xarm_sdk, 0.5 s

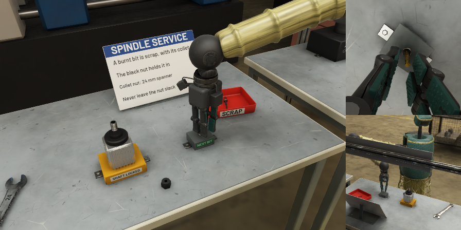R 588 -330 70, 0 0 -100, -7 -100 0, 22. Base. Camera 203 180 568, 58 -57 -58, -73 -68 -5
arm.set_servo_cartesian([588.1, -330.4, 70.4, -179.8, 0.0, -3.7])
arm.set_gripper_position(167)
base.move(0.0, 0.0, 0.0)

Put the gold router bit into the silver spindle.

arm.set_servo_cartesian([588.2, -331.1, 70.9, -179.8, 0.0, -3.8])
arm.set_gripper_position(0)
base.move(0.1, 0.0, 0.0)
